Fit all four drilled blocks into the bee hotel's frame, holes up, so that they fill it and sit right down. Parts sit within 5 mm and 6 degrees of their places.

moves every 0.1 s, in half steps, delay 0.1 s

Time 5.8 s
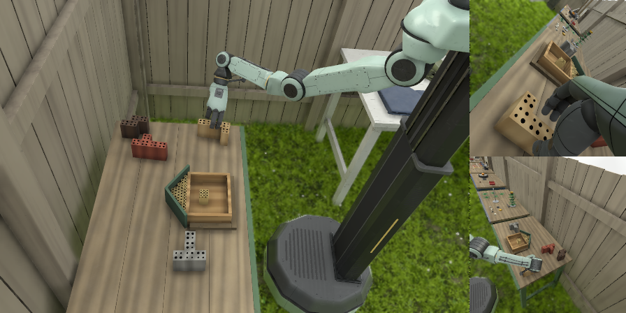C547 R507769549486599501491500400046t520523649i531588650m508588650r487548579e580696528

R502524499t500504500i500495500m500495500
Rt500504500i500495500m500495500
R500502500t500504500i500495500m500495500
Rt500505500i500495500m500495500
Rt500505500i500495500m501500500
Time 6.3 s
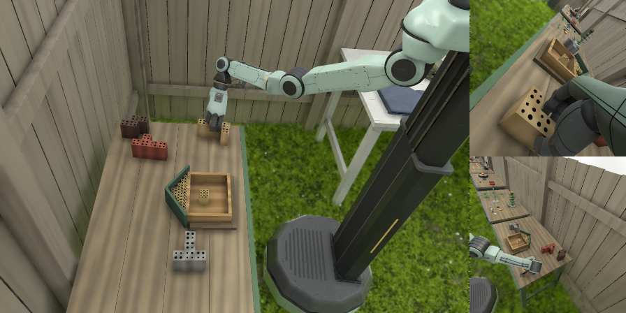C547 R507774549486599501491500400032t520529649i531580650m508580650r487548579e579694529

Rt500507498i499497499m500497498
Rt501519495i498491497m500490496r500501497
Rt503531490i498485495m499484494r500500496
Rt503533489i498484495m499484494
R500496500t503533489i498483495m499484494r500500497
R500484500m499484494r500500497
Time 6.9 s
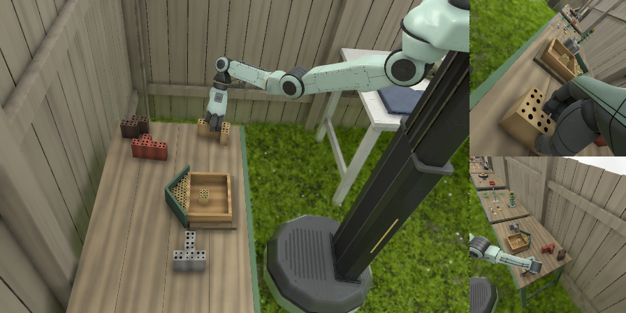C547 R507774549486599501491500400029t520531648i530579650m508579649r487548575e579694529

R500468500r500500497
R502454492500502500500r500501497
R502446482500506500500r500501497
R503442476500508500500
R504446466499514498500r500501497
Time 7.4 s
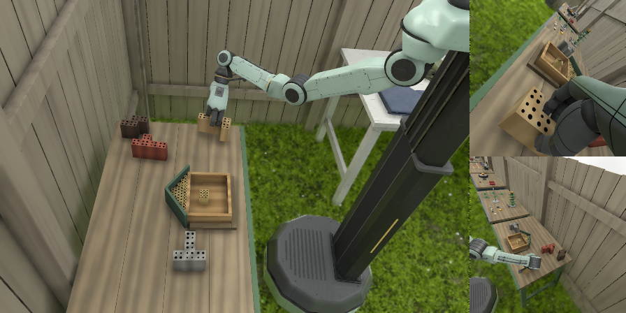C547 R507761546486599502487501401029t520531648i530579650m508579649r487550570e583702525

R504456456499518498500
R504460449498520501500
R506458448498522501500r499502499
R508464440499524498500
R508474425499530498500
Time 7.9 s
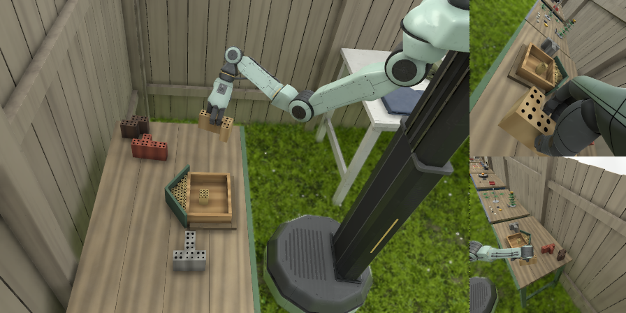C547 R509751534486599505470500405029t520531648i530579650m508579649r486551568e590711517

R508482415498534501500
R512488403498540501500
R513494390499546498500
R513498380499548498500
R513498376498550501500
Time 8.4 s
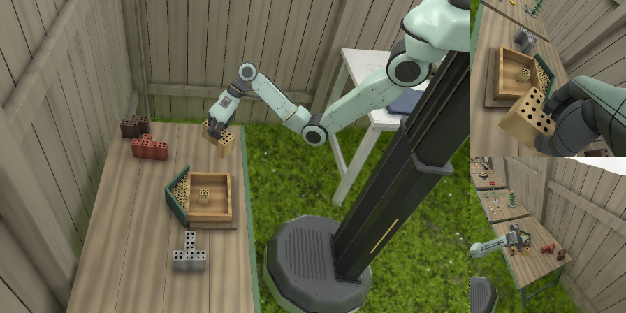C547 R512748504491599510433501426029t520531648i530579650m508579649r486552568e606727495

R512498378498550501500
R511498387498546501500
R511498394498544501500
R512498400498542501500
R512498403498540501500
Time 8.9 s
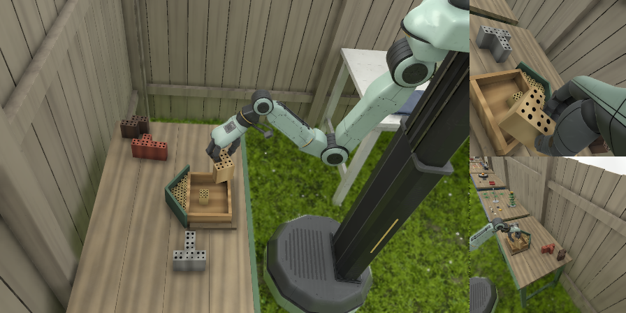C547 R516748474495599513408500462029t520531648i530579650m508579649r486552568e620732480

R509500402498540501500
R509498402498540501500
R507498418497534499500
R506500448497520499500
R503502476498510501500
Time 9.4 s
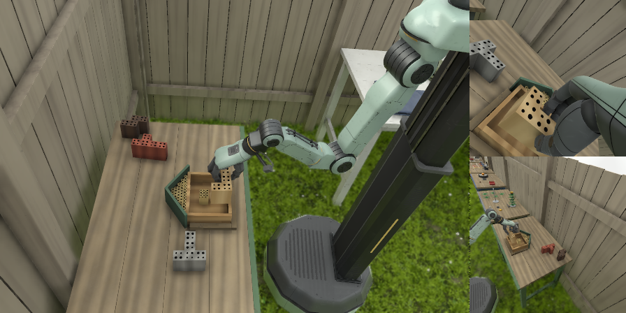C547 R519748451499599513400500493029t520531648i530579650m508579649r486552568e621732472

R500500493
hold
hold
hold
R499516503
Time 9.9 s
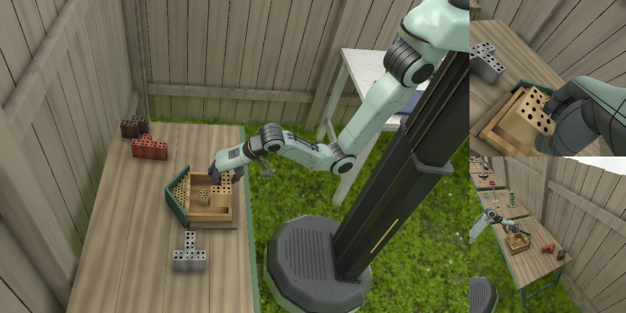C547 R518748450499599513400499495029t520531648i530579650m508579649r486552568e621732472

R496534505
R498540504
R501538502
R502530499500500500500
R502522499
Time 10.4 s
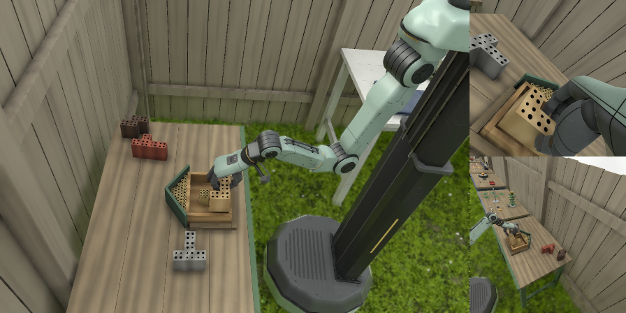C547 R518758451499599513400500495029t520531648i530579650m508579649r486552568e624733473

R502530499
R501544502497500499500
R501546502
R502542499
R502530499
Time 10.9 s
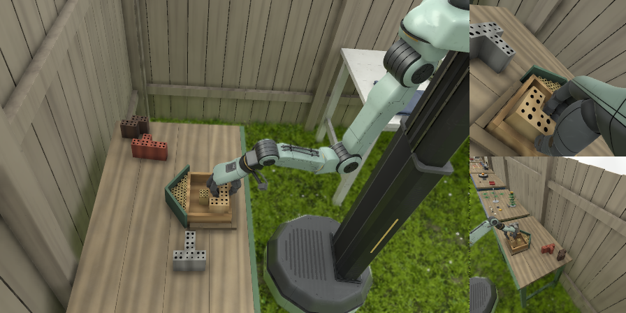C547 R518769451500599512400500495029t520531648i530579650m508579649r486552568e628734475

R502518499
R500508500
hold
hold
Rt502525493i499487497m500488496
Rt500509498i500496499m500496499
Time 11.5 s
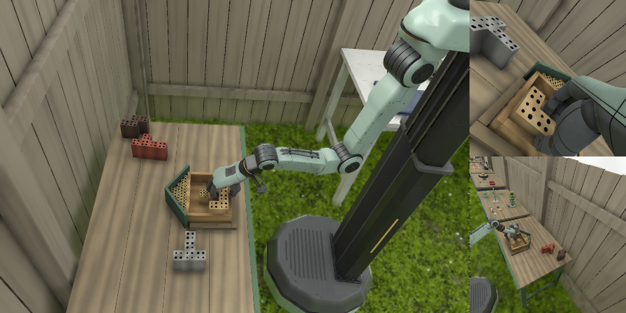C547 R518772450499599512400500495029t520531649i531579650m508579649r486552568e628734475

Rt500499500i500501500m499500500
R500496500m500501500
R500482500i500501500
R500466500t500500499i500501500m500501500
R499452496500496500500t500498500i500503500m500503500
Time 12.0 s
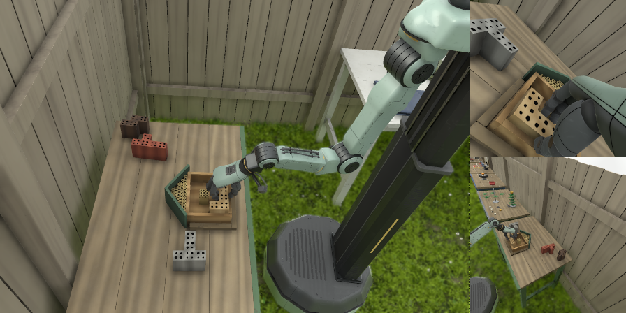C547 R518769450499599512400500495033t520528649i531581650m508581650r486552568e628734475

R495448489502490499500t500495500i500506500m500507500r500498503
R485466471502476499500t500492500i500509500m500509500r501497507
R476488453499460498500t500491500i500511500m500511500r501497508
R470498441500450500500t500490500i500511500m500511500r500498507
R467498433500444500500t500489500i500511500m500511500r500499505
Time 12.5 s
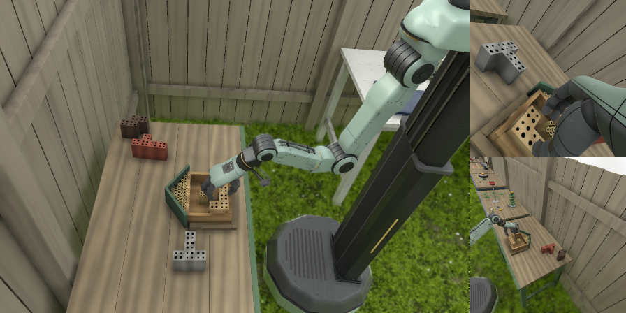C547 R514760441496599512406500467057t519518649i531594650m508594650r487549576e620732472

R465500430500440500500t500489500i500511500m500511500
R465500430498440501500t500489500i500511500m500511500r500500502
R466500431498440501500t500489500i500511500m500511500
R464500432498440501500t500489500i500511500m500511500
R464500432498440501500t500489500i500511500m500511500
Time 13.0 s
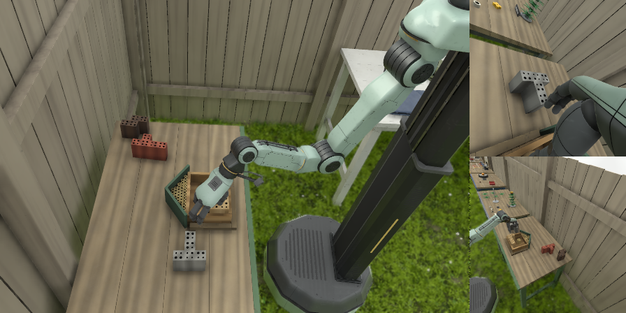C547 R504760421490599509439501421092t519501649i531612650m508612650r486548579e604726467

R466500431498440501500t500489500i500511500m500511500
R467500433497442499500t500491499i500508499m500509499
R466500436497444499500
R469506444498450501500m500502500
R475514452498458501500
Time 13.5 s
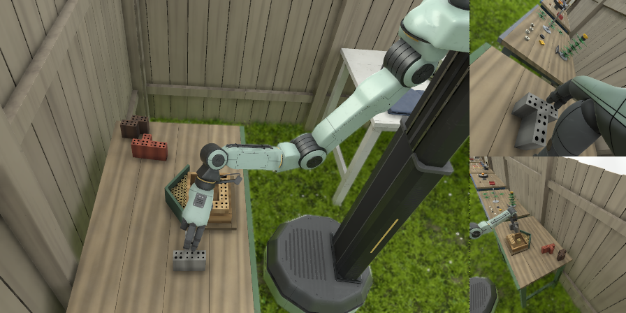C547 R495761403486599502488500401115t519489648i531624649m508624649r486548579e583712460

R482518462500466500500
R489514476500478500500
R495510489498490501500
hold
R500500500
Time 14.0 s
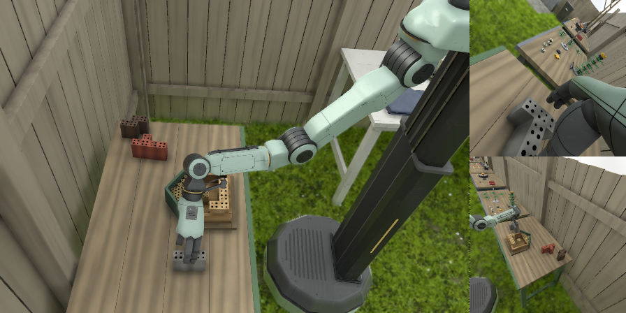C547 R492764397486599499506500400115t519488648i531624649m508624650r486548579e574704456

hold
hold
R499508498
R499516498500498500500
R500530500
R498540501
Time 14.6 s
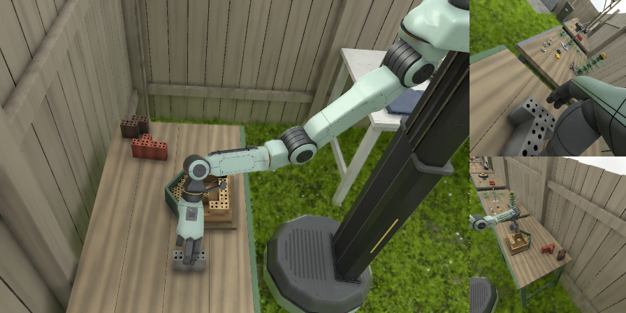C547 R492767397486599499507500400115t519488648i531624649m508624650r486548579e574703456

R500536500
R500522500
hold
hold
hold
